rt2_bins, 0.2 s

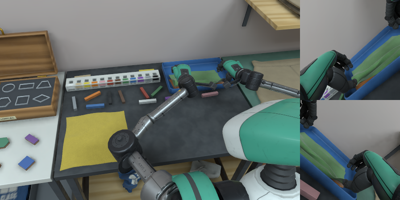R 724 -160 864, 51 -1 -86, 85 14 50, 35, tips 15 22 124, 21 72 125, 4 72 126, -12 72 122, -27 74 109. L 732 38 866, 51 -1 -86, -85 18 -50, 33, tips 15 -23 124, 21 -71 125, 4 -71 125, -13 -72 122, -28 -74 109. Base. Camera -73 355 1593, 68 -14 -72, -20 -98 1

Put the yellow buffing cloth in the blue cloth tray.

0 124 129 135 129 135 128 113 128 119 128 128 137 128 128 137 128 128 137 128 128 133 128 124 129 135 129 134 128 116 128 137 128 128 120 128 128 120 128 128 119 128 128 120 128 128 128 128
